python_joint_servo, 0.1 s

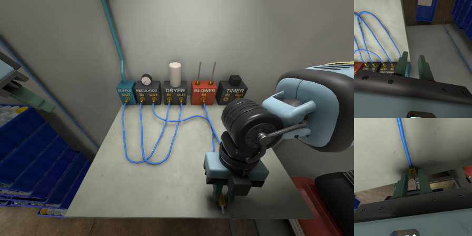R joints 147 34 -110 134 -61 71 92, 289 -116 31, -30 1 -95, -6 -100 1, 25. L joints 152 71 -88 120 -75 96 -146, 441 327 195, 28 -9 -96, 30 95 0, 25. Torso joints 335. Base. Head 0 45. Camera 218 0 377, 70 0 -71, 0 -100 0
right.servo_j([2.559, 0.591, -1.924, 2.339, -1.058, 1.234, 1.607])
right.gripper.move(0.025)
left.servo_j([2.654, 1.246, -1.544, 2.099, -1.316, 1.680, -2.552])
left.gripper.move(0.025)
torso.move(0.335)
base.move(0.000, 0.000, 0.000)
head.move(0.000, 0.793)

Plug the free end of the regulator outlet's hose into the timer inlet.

right.servo_j([2.549, 0.588, -1.933, 2.338, -1.074, 1.228, 1.604])
